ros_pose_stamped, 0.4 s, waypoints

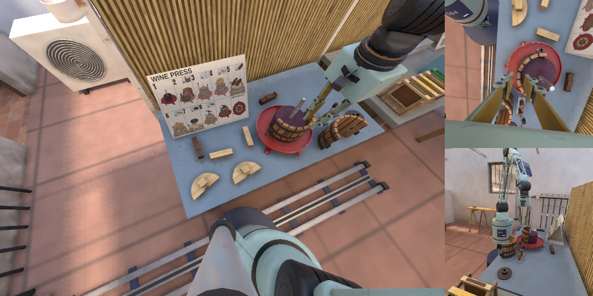R 492 238 984, 1 1 -100, 38 92 1, 32. Base. Head 45 66. Camera 23 252 1443, 29 29 -91, 70 -71 0
pose: {position: {x: 0.4920, y: 0.2375, z: 0.9838}, orientation: {x: 0.196, y: 0.981, z: 0.007, w: 0.002}}
gripper: {position: 0.0316}
base: {forward: 0.0000, left: 0.0000, turn_left: 0.000}
head: {pan: 0.779, tilt: 1.149}

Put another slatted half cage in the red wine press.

pose: {position: {x: 0.4920, y: 0.2374, z: 0.9836}, orientation: {x: 0.196, y: 0.981, z: 0.007, w: 0.001}}
base: {forward: -0.0129, left: 0.0052, turn_left: 0.000}
